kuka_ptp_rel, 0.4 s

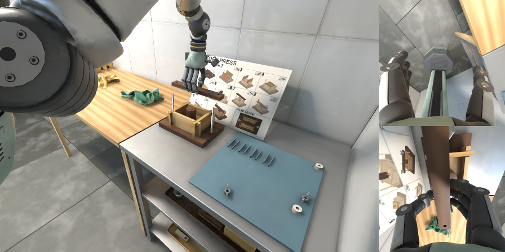R joints -33 136 0 84 -50 42 -14, 509 -559 191, -2 3 -100, -62 78 3, 28, tips 0 -24 144, 23 22 146, 0 22 146, -23 22 146. L joints 118 8 -109 99 -71 25 -90, 486 -12 189, 0 0 -100, 0 -100 0, 126, tips 0 76 145, 23 -74 147, 0 -74 147, -23 -74 147. Torso joints 716. Base. Camera -195 -368 483, 81 -19 -55, -22 -97 0

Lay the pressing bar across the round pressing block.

R: PTP_REL {A1 -1.35, A2 -0.76, A3 0.38, A4 0.28, A5 1.03, A6 -1.60, A7 0.60}
R: GRIP(13.3)
